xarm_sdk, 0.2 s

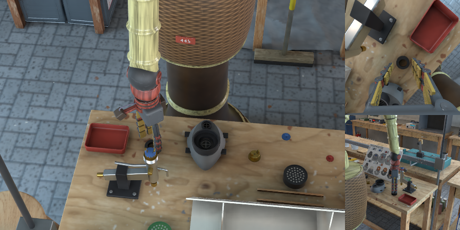R 503 -42 53, 0 0 -100, -76 -65 -1, 58. Camera 1411 261 1405, -59 -15 -79, -21 98 -4
arm.set_servo_cartesian([502.7, -42.2, 53.3, -179.7, 0.0, -49.7])
arm.set_gripper_position(373)

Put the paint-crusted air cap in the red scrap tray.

arm.set_servo_cartesian([505.4, -41.5, 101.8, -179.8, 0.0, -46.5])
